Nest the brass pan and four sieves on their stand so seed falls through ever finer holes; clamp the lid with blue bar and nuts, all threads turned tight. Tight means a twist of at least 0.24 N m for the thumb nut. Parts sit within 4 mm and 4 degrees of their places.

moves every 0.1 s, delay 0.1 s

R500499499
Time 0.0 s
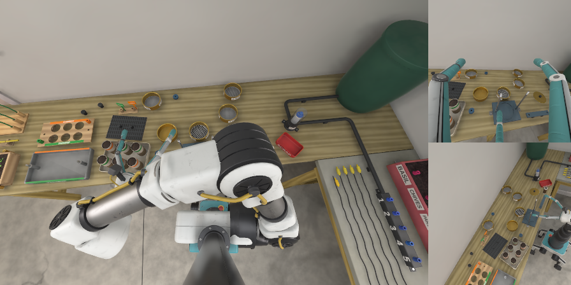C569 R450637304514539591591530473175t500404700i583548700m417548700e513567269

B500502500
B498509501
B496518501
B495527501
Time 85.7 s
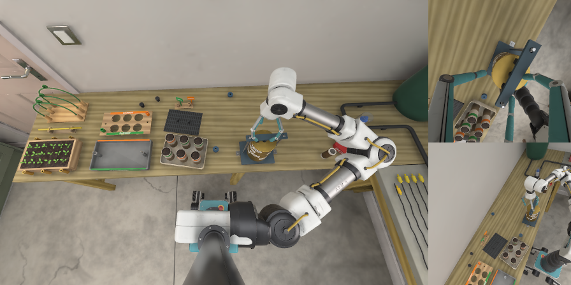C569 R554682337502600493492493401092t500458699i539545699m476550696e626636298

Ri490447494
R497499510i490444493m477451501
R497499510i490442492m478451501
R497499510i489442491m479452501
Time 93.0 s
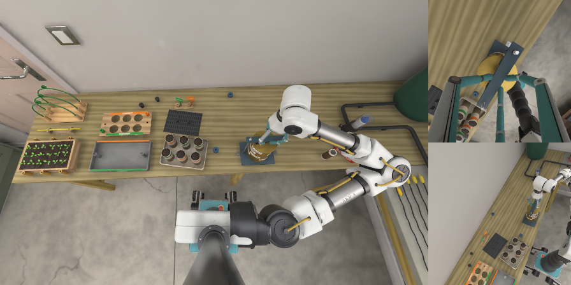C570 R560684325497600497503498400030t500476699i516511698m484512698e635639281

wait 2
Rt500508498i494494498m507493498
R499499499t500499500i500500501m500500501
Ri501500500m499500500
Rt500499500i501501500m499501500
Rt500499500i502501500m498501500
Rt500498500i502501500m498501500
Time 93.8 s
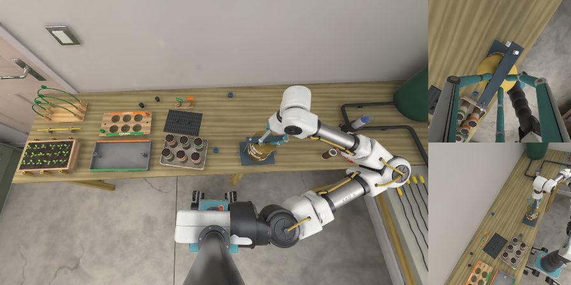C570 R560684325497600497503498400034t500473699i517513698m482513699e635639281

Rt500491500i510504500m490504500
Rt500492500i510504501m490504500
Rt500497500i508503501
Ri504501501m497501501
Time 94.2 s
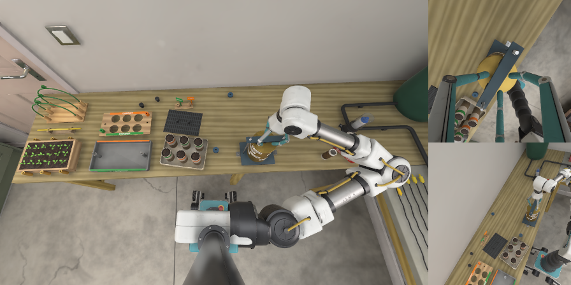C570 R560685325497600497503497400053t500465699i527517699m473517699e635639281

Rm498500501
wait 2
Rt500499500
R499493499
R499483499
R497470504500501500500
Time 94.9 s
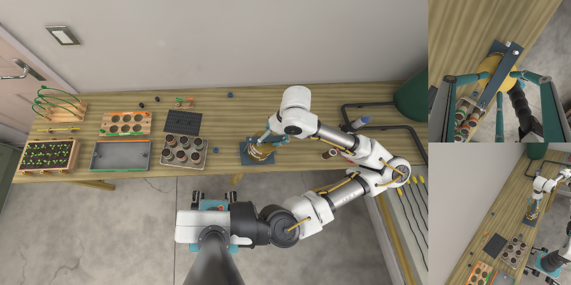C570 R560684325497600497503497400056t500465699i529517699m470517700e635639281

R493459512500504500500e492482511
R488462525500507500500e485476519
R483475541500509499500e479476527
R479492553500510499500e476479530
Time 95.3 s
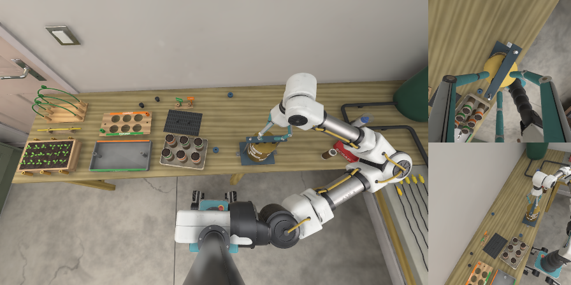C570 R559673329497600498499498400056t500465699i529517699m470517700e632634285

R478505560500511499500e474484532
R478513560501511499500e474492532
R478517559501511499500e473499533
R478521558501511499500e472504533
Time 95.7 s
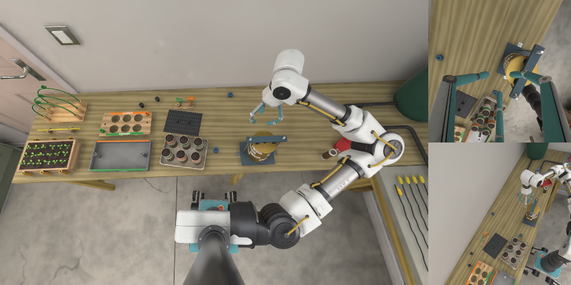C570 R552672348498600497486497401056t500465699i529517699m470517700e622627297

R478523558501511499500
R479524557502511499500
R479525556502511499500
R479526556502511500500e465509530
